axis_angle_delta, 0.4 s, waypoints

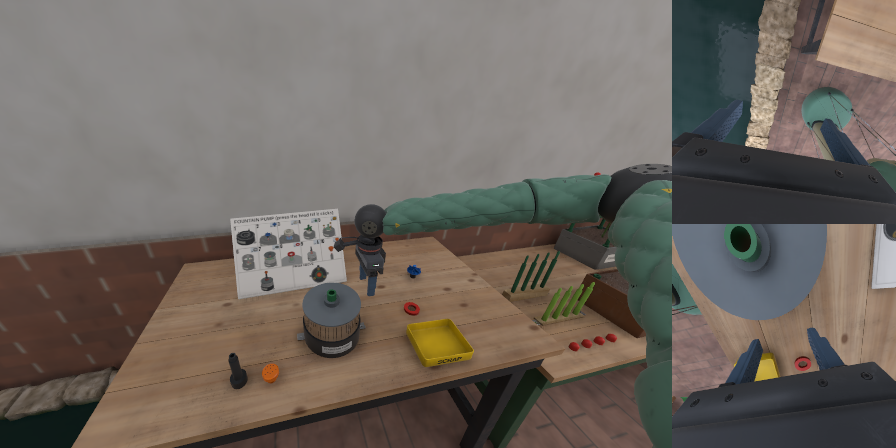R 675 -230 167, 0 0 -100, 100 -1 0, 64. L 387 578 342, 0 0 -100, 0 -100 0, 110. Base. Camera 148 -18 641, 88 -19 -44, -21 -98 0

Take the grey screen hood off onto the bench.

right position: -0.9 9.2 1.0; rotation: 0.90 0.40 0.17 0.2
left position: 0.0 0.0 0.0; rotation: 0.48 -0.88 -0.05 0.1
base: 0.0 0.0 0.0
